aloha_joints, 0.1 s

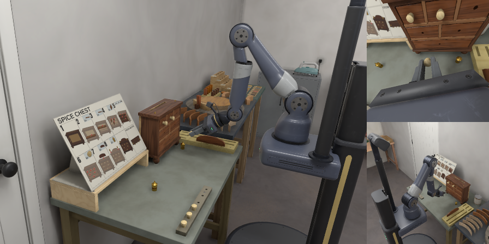R joints -9 51 125 -4 -53 -6, 496 78 154, 82 18 -55, 27 -96 9, 18. Torso joints 537. Base. Camera 75 1302 685, 34 -88 -35, -92 -38 5
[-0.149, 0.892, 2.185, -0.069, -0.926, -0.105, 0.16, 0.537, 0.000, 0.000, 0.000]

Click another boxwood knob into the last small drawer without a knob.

[-0.019, 1.005, 2.147, -0.089, -1.247, -0.065, 0.08, 0.537, 0.000, 0.000, 0.000]
